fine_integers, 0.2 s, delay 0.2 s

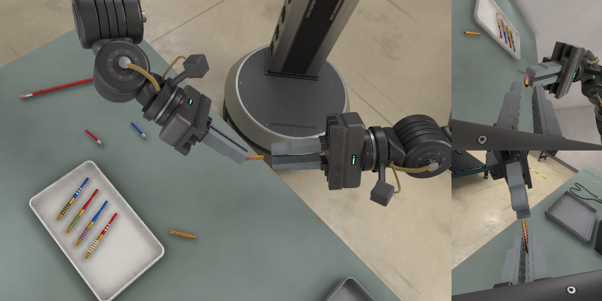R 642 -313 135, 33 86 -38, 84 -9 53, 6. L 645 -249 141, 6 -97 -25, -54 -24 81, 16. Camera 875 -381 636, -42 9 -90, -4 99 11
64192,-31300,13529,-14530,-18745,-15196,610,64468,-24944,14063,17842,-4798,4527,1562

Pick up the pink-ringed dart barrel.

64036,-28991,14247,-14538,-18753,-15195,26,64466,-24905,14086,17848,-4807,4535,1562
